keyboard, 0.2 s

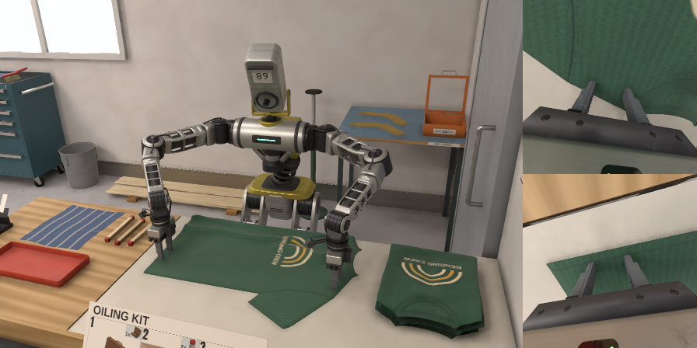R -381 910 1404, 0 100 0, 32 0 95, 50. L 203 909 1213, 0 100 0, 32 0 95, 50. Base. Camera 1729, -2 40 92, 100 4 0

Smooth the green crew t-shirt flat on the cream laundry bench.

R> f2 L> f2
